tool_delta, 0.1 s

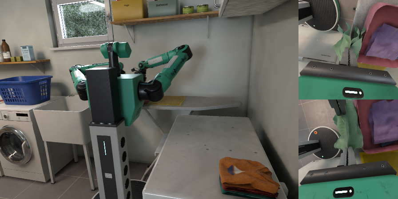R -114 365 1716, -28 96 6, 28 2 96, 2. L -219 368 1746, 24 97 -10, 28 3 96, 2. Base. Camera 551, -2 26 97, 100 6 0

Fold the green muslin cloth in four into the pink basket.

R500527506502500501503 L503527505502500499499 B500500500
